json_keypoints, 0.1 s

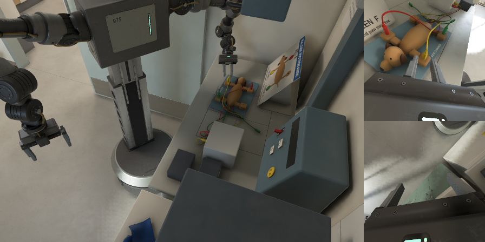R 420 -474 1129, 0 0 -100, 0 100 0, 110. L 188 545 903, 71 -44 -55, -53 -85 -1, 32. Base. Camera 1100 -346 1873, -56 35 -75, 52 86 1
{"right": {"points": [419.8, -473.8, 1248.8, 419.7, -538.8, 1128.8, 419.8, -408.8, 1128.9]}, "left": {"points": [102.9, 597.6, 969.5, 173.9, 522.9, 902.7, 201.4, 566.6, 903.0]}, "base": [0.0, 0.0, 0.000]}

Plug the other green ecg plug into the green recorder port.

{"right": {"points": [419.4, -473.9, 1249.0, 419.4, -538.8, 1128.9, 419.4, -408.8, 1129.0]}, "left": {"points": [110.8, 624.2, 1000.6, 185.3, 552.9, 934.1, 210.2, 598.2, 933.5]}}
